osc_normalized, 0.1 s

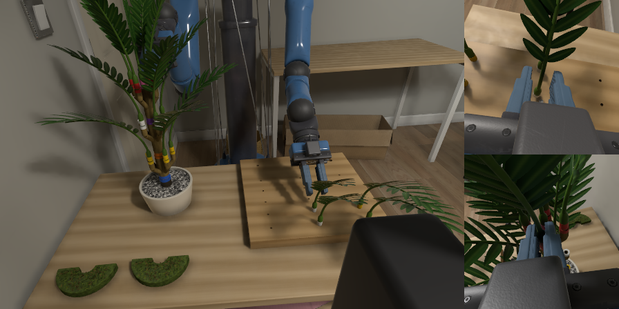R 593 -302 1082, 90 -16 -40, -17 -98 0, 10. L 754 77 798, 81 -4 -58, -5 -100 -1, 26. Base. Camera 1266 -165 1264, -84 6 -55, 11 99 -6

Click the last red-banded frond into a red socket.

[0.002, 0.000, -0.033, 0.000, 0.000, 0.000, 0.99, 0.016, 0.001, -0.013, 0.000, 0.000, 0.000, 0.45, 0.000, 0.000, 0.000]
